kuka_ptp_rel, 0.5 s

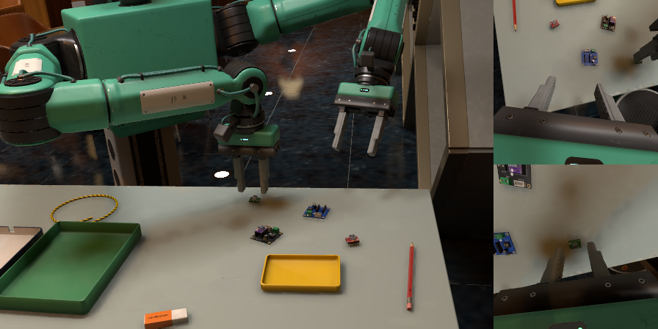R joints 91 13 -92 98 90 -88 -50, 519 45 40, 0 -1 -100, -71 -71 0, 36. L joints 116 59 -123 110 -65 40 -23, 606 227 103, 31 -55 -77, -87 -49 1, 61. Torso joints 499. Camera 1408 -385 513, -83 39 -40, 46 88 -9

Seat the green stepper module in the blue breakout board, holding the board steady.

R: PTP_REL {A1 -1.35, A2 -0.17, A3 -0.87, A4 -0.40, A5 -1.41, A6 0.92, A7 -0.16}
R: GRIP(32.9)
